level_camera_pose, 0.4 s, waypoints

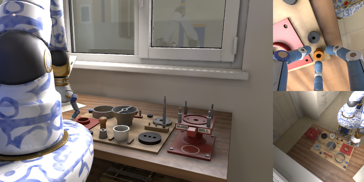R -277 315 801, -1 100 -1, -96 -1 -27, 35, tips 0 -26 147, 22 12 146, -22 13 147. Camera 352, 0 23 97, 100 0 0
R431579450499600499404499473035t500500500i500500500m500500500

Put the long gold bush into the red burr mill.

R431579450499600499404499473011t500511500i492495500m509495500
